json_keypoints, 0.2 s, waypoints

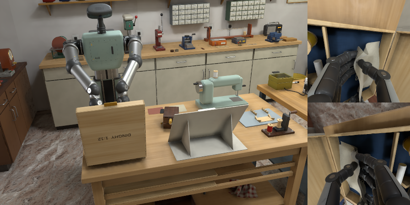R 811 -87 841, 48 0 -88, -88 1 -48, 1, tips 0 -12 145, 23 1 146, 0 7 148, -23 0 147. L 805 68 834, 47 -1 -88, 88 1 47, 0, tips 0 6 143, 23 -8 145, 0 -12 147, -23 -7 145. Base. Camera 2137 -17 1675, -89 17 -41, 20 98 -4
{"right": {"points": [754.0, -87.2, 946.6, 820.3, -86.8, 846.1, 801.8, -86.5, 836.1], "thumb": [0.0, -11.6, 145.0], "index": [23.0, 1.3, 145.8], "middle": [0.0, 7.0, 147.6], "ring": [-23.0, 0.0, 146.7]}, "left": {"points": [749.2, 69.6, 939.7, 814.4, 68.3, 838.4, 796.5, 68.1, 829.0], "thumb": [0.0, 6.2, 143.2], "index": [23.0, -8.0, 145.3], "middle": [0.0, -11.7, 147.2], "ring": [-23.0, -7.5, 145.4]}, "base": [0.0, 0.0, 0.000]}

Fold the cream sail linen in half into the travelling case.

{"right": {"points": [746.2, -86.5, 952.8, 813.7, -86.1, 853.0, 794.3, -85.9, 842.3], "thumb": [0.0, -10.5, 144.5], "index": [23.0, 8.7, 146.8], "middle": [0.0, 9.1, 146.7], "ring": [-23.0, 8.5, 146.7]}, "left": {"points": [742.6, 70.5, 946.5, 811.6, 69.0, 847.3, 786.5, 68.8, 834.0], "thumb": [0.0, 13.4, 144.7], "index": [23.0, -12.1, 146.4], "middle": [0.0, -12.6, 146.2], "ring": [-23.0, -12.1, 146.5]}, "base": [0.1, -0.2, 0.001]}
